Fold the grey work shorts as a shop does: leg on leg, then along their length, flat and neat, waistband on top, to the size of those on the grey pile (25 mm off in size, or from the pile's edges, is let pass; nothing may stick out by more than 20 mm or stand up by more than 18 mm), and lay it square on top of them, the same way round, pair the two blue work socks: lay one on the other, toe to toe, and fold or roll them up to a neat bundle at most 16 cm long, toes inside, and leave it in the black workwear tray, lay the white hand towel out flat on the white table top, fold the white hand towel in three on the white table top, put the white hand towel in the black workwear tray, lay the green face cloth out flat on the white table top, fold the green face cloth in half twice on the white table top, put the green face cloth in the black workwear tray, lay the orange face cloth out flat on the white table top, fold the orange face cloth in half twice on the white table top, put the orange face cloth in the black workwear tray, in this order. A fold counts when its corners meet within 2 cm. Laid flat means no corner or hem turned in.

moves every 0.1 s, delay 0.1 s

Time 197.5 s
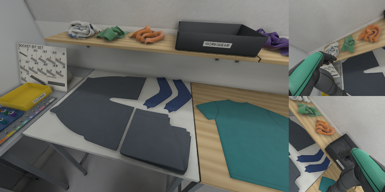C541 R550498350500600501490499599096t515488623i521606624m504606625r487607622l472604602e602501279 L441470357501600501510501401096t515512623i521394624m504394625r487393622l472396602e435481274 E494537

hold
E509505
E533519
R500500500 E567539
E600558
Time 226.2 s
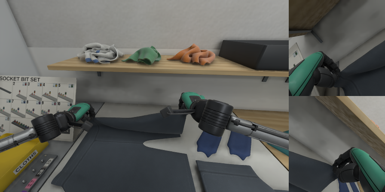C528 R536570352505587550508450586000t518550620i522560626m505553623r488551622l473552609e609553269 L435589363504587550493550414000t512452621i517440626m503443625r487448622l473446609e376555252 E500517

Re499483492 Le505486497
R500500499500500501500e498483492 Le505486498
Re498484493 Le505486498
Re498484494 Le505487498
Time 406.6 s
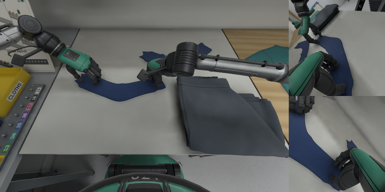C559 R508597329501600499459501591027t515525624i521568625m504568625r488563622l472565609e601546283 L439596331500600499402500519048t515484624i521422625m504420626r487423622l472421610e379541265 E500548

R519491521499496500500t500496500i500505500m500504500r500510500l500510500 L523492516500486500500t499502500i500499500m500502500r500501500l500499500
R520497522500497500500i500504500m500504500 L524498517500486500500t499508501r500497500l500497500
R512499513 L514499511500492500500
Rt500499500
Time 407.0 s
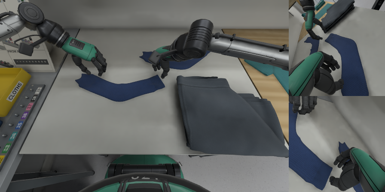C559 R514591337501600499455501589034t515522624i521571625m504571625r488570622l472573610e604543281 L447591337500600499400500501037t515477624i521426625m504424625r487426622l472423610e381541269 E500548

R499499500
L499500499501500500500
hold
hold
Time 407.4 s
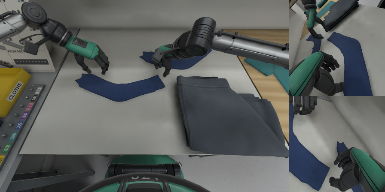C559 R515590339501600500455501589036t515521624i521572625m504572625r488573622l472575609e604543281 L448591338500600499400500499043t515482624i521424625m504424625r487423622l472422610e381541270 E500548

R510498511500498500500t500501500i500501500r500498500l500498500 L512498509500493500500t500495500i500505500m500505500r500506500l501503500
R520496522500497500500t501506499i500498500m500499500 L523496517500485500500
R524496527500497501500t500502500i500499500m500498500 L529496521500483500500m500505500
R524496527500496501500t500503500m500499500 L529496521501483500500t500495500i500502500m500501500r500501499l500502500
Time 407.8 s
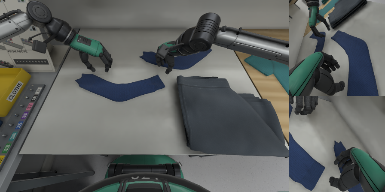C559 R519590343501600500453501588035t515523624i521572625m504572625r488571622l472573609e606542280 L453590341500600499401499489036t515478624i521428625m504427625r487428622l473424610e383541273 E500548

R524496527500496500500t500506499i500497499m500498499 L528496521501482500500t500501500
R524495527501497500500t500498500i500500501m500500501r500501500l500501500 L528496520501482500500i500499500r500498500
R524496526501497500500m500500501 L528496521501483500500
R524496526500496500500t500495501i500502501m500501501 L528496521501483500500t500502500m500499500l500499500e517494518
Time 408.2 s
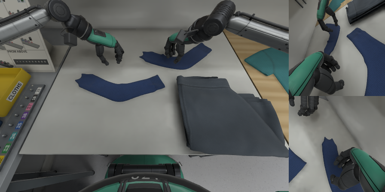C559 R530588355501600500448501585027t515527623i521569625m504570625r488571622l472573609e607541278 L465589350500600499407499463033t515477624i521429625m504428625r487429621l473426610e389541280 E500548

R523496527500496501500 L528496521501482500500i500499500
R524496527501497501500i500500499 L528497521501482500500t500500501i500501500m501500500l500500499
R528502526501497501500 L530502520501482500500t500499500i500501500m500501500
R532507526502496501500t500501500i500499500m500499500r500499500l501499500 L532506520501482500500t500499500i500501500m500501500r500501500l500501500
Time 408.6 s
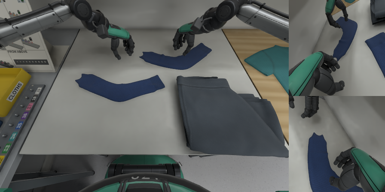C559 R540587367500600500443500582034t515522624i521571626m504571626r488572622l472574609e606541280 L477587359500600499420499441036t515479624i521428625m504428625r487427622l473425609e397540288 E500548

R535510525502496501500e497502503 L533508520501483500500t500499500
R536510525502496501500 L533508520501483500500r500502500l500502500
R536509526502496501500t500501500 L532509519501482501500t500495499i500502499m500501499
R535510526502496500500i500499500m500499500r500499500l500499500 L532509519501482501500t500498500i500502500m500502500r500502500e539499516
